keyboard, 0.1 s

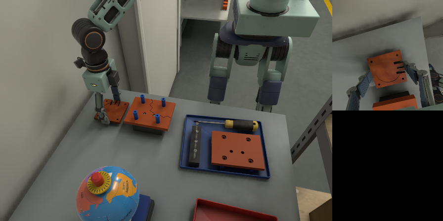R -209 562 511, -1 100 0, 24 0 97, 93. Base. Camera 589, -2 75 66, 100 3 0

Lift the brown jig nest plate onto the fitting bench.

> x13
